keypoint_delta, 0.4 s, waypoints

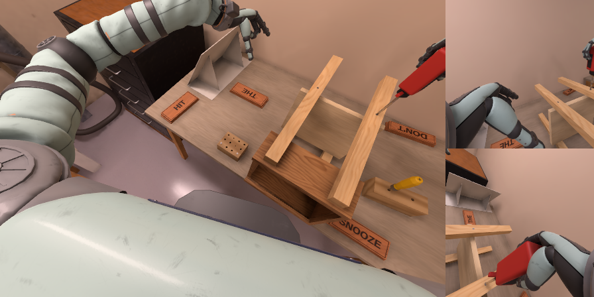R 485 286 352, -7 100 4, 9 -3 100, 30, tips -8 20 100, 20 58 104, 7 67 105. L 100 300 475, 57 79 -22, -53 15 -84, 60, tips 13 10 103, 13 -88 104, 5 -36 62. Base. Head 15 62. Camera 1489, 0 89 45, 100 0 0

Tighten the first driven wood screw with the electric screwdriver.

R502509502501499510499501483t523540484i497477491m498481494 L502500501497502496502500503t501499501i500500500m501500500 B500500501
